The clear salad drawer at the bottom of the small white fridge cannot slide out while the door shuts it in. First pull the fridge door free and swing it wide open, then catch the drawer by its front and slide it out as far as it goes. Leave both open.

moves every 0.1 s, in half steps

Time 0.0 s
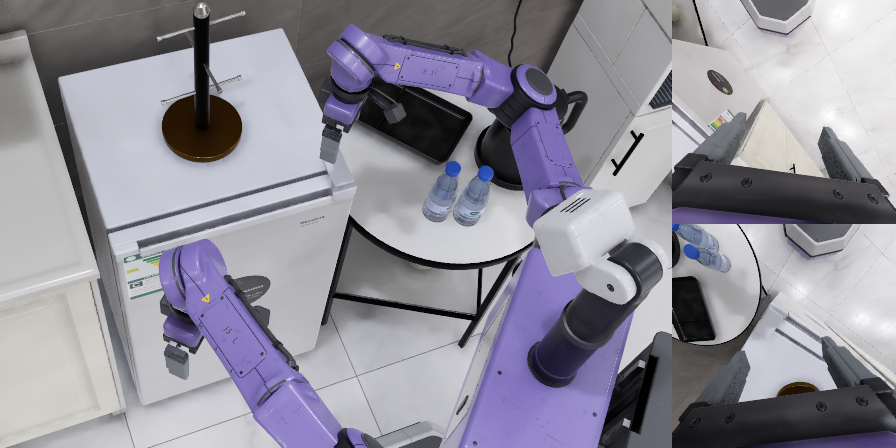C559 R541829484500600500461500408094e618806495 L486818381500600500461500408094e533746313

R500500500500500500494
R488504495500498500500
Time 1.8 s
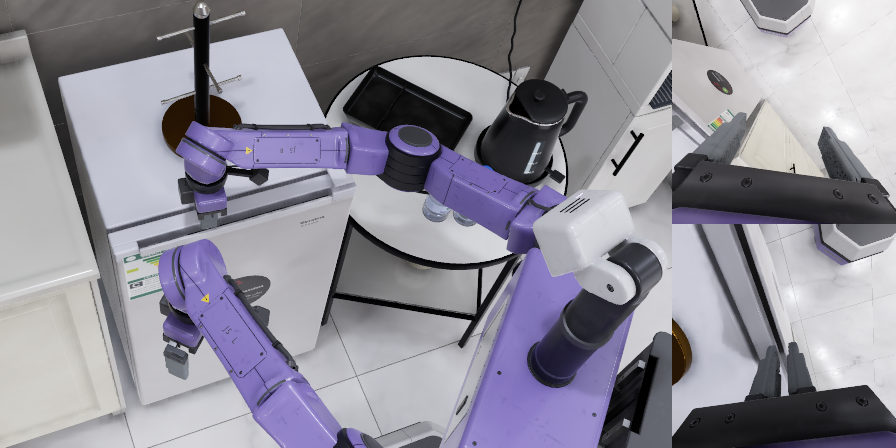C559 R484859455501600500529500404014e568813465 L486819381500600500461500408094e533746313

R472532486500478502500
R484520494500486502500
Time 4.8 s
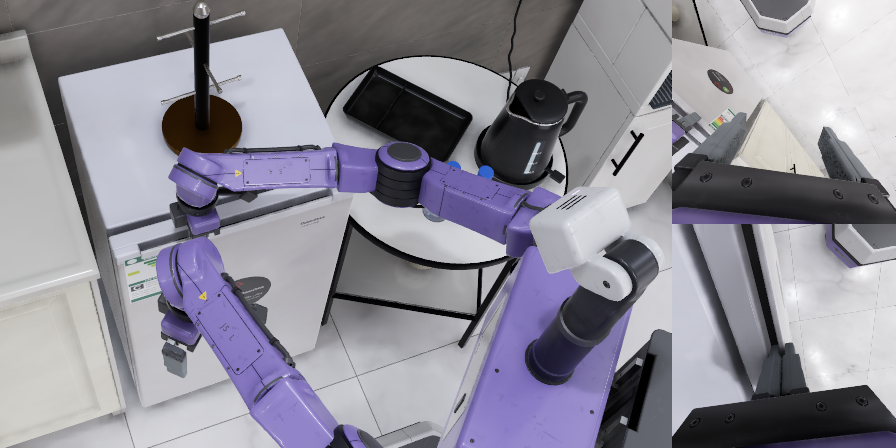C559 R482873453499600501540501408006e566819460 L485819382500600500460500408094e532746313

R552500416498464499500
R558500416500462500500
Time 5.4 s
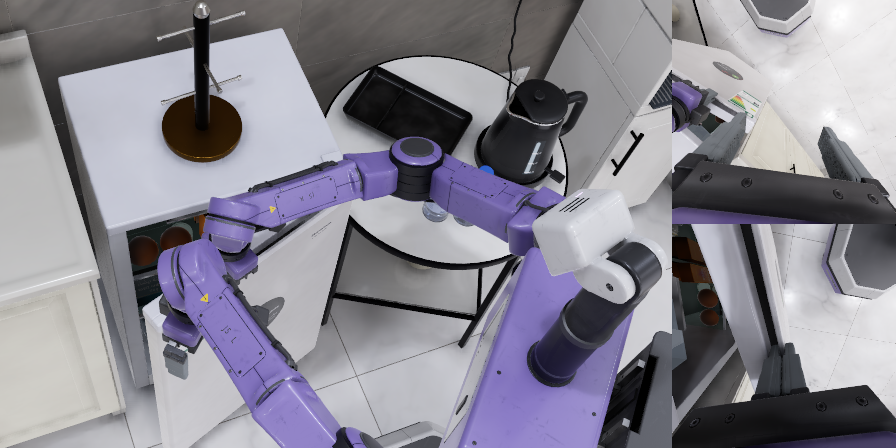C559 R498873431499600500569500428006e573825468 L486819381500600500461500408094e532746313

R582500431500462498500
R586500436500462498500
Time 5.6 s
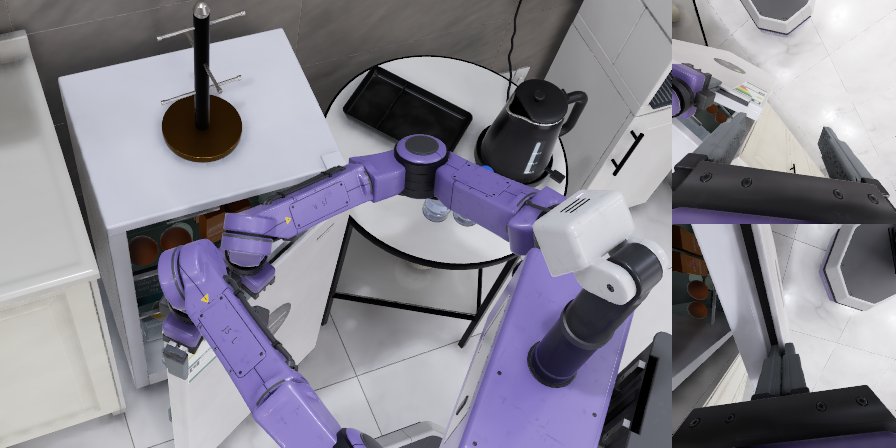C559 R503873427499600500575500434006e576826470 L486819381500600500460500408094e532746313

R591500441500462498500
R592500447501462498500
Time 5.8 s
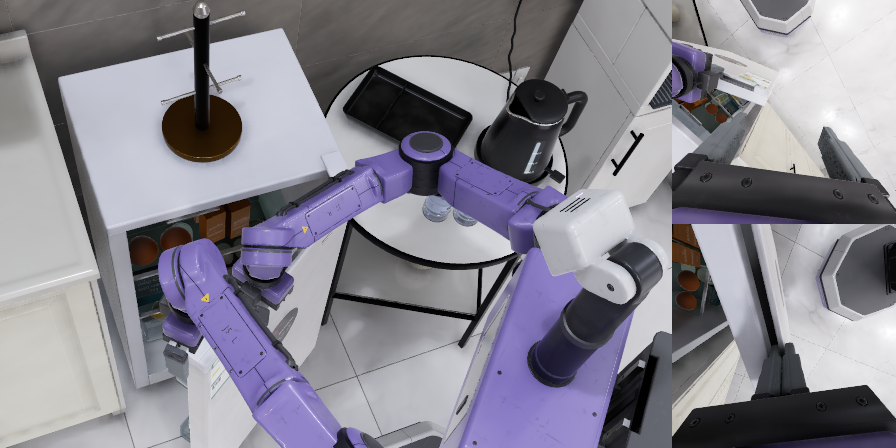C559 R512873420499600500584500446006e578826472 L486818381500600500460500408094e532746313

R596500452501462498500
R599500458501462498500
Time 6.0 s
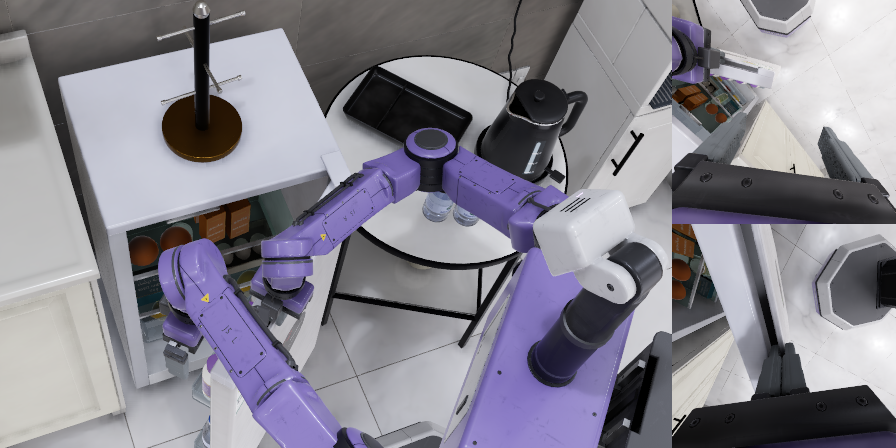C559 R518873417499600500589500454006e581827474 L486818381500600500461500408094e532746313

R600500464502462500500
R602500469500464500500
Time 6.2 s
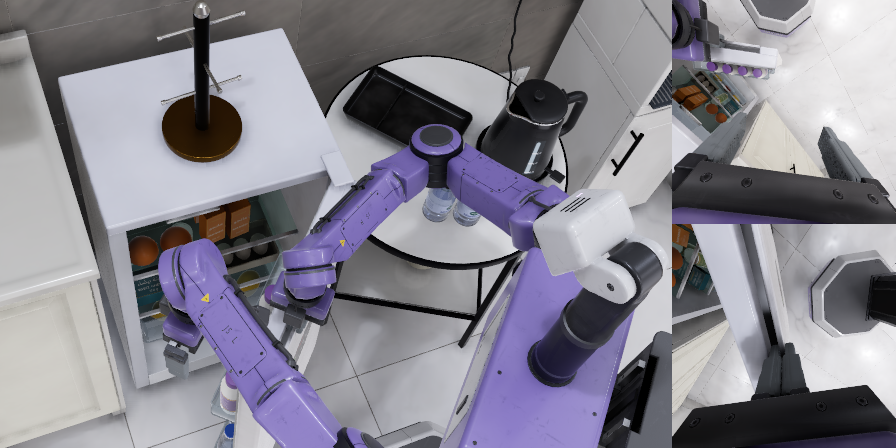C559 R527873414499600500594500465006e584827477 L486818381500600500461500408094e532746313

R595500477500466498500
R586500481500470498500
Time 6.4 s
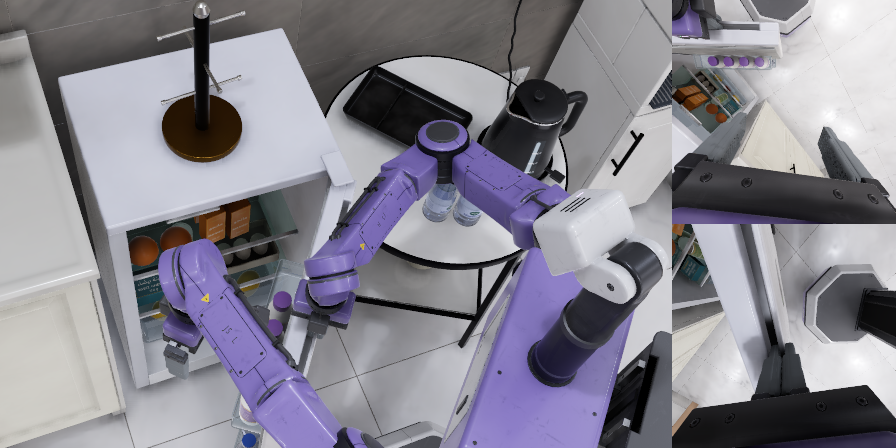C559 R538873411500600500598500479006e587826479 L486818381500600500461500408094e532746313

R571500487500476500500
R557500490500482500500
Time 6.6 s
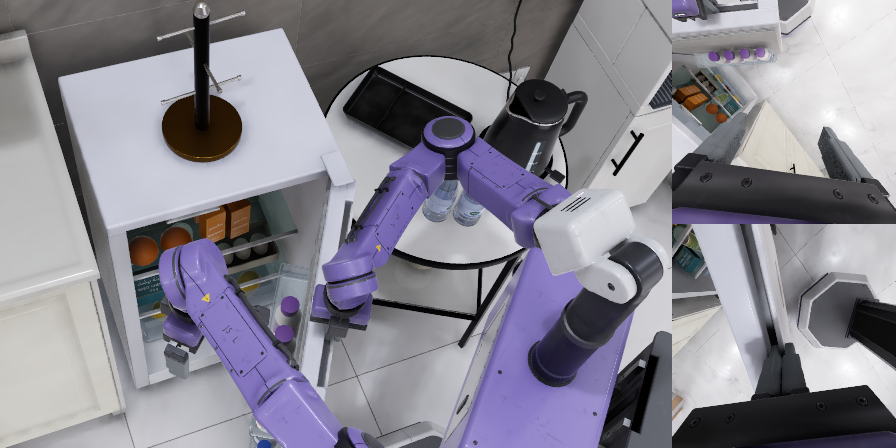C559 R545873410500600500599500488006e589826481 L486818381500600500461500408094e532746313

R539500493500488500500
R527500493500494500500
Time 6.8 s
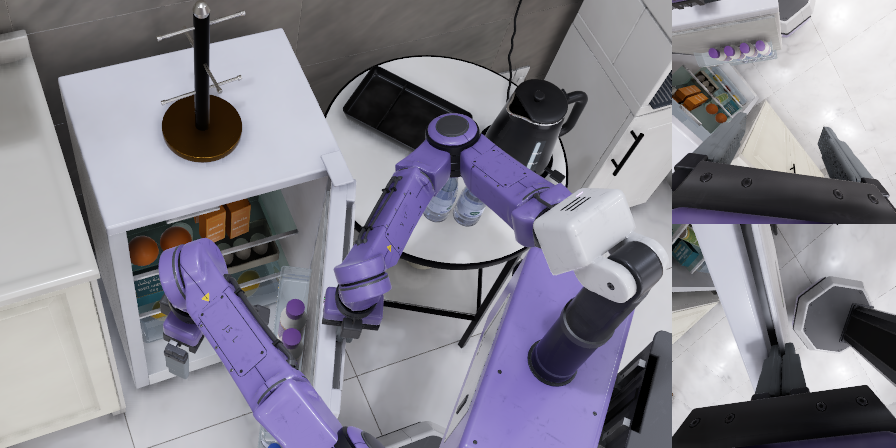C559 R549873410500600500600500493006e591826482 L486818381500600500461500408094e532746313

R515500494500498500500
hold
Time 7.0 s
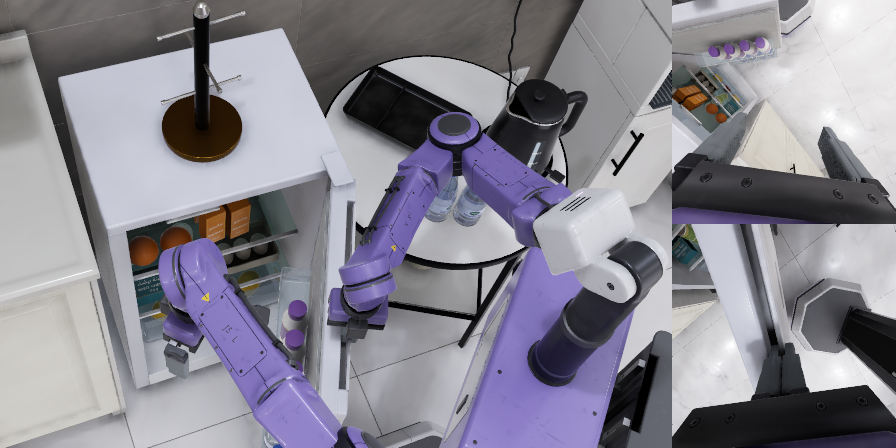C559 R550873410500600500600500495006e592826482 L486818381500600500461500408094e532746313

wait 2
R503500495500502500500
R507500494500500500500
